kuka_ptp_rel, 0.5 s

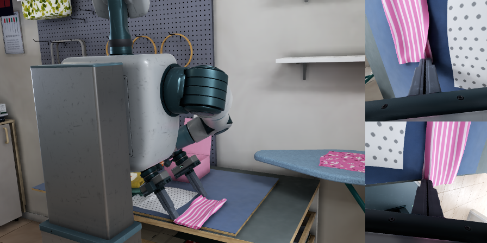R joints 71 -16 -122 87 84 -96 112, 357 49 35, -1 -57 -82, -2 -82 57, 1. L joints 68 32 -105 88 98 -35 -137, 585 41 35, -1 -58 -82, 2 82 -58, 2. Torso joints 740. Base. Camera -723 -638 657, 85 50 -20, 50 -87 -4

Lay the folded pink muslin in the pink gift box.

R: PTP_REL {A1 -0.02, A2 0.13, A3 -0.05, A4 0.08, A5 -0.09, A6 0.05, A7 -0.02}
R: GRIP(0.3)
L: PTP_REL {A1 0.08, A2 -0.15, A3 -0.07, A4 0.17, A5 -0.31, A6 0.06, A7 0.51}
L: GRIP(0.0)
